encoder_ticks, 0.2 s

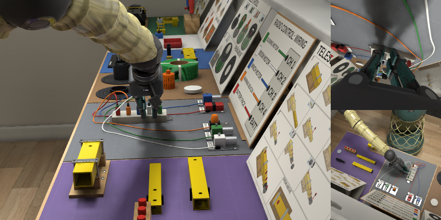R joints 117 38 51 103 124 29 -26, 805 -54 54, 24 57 -78, -92 38 0, 16. Torso joints 464. Camera 325 -1335 493, 36 88 -31, 92 -39 -4
3377,2485,2634,3220,3460,2384,1754,16,464

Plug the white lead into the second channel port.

3405,2513,2646,3233,3471,2421,1748,16,464
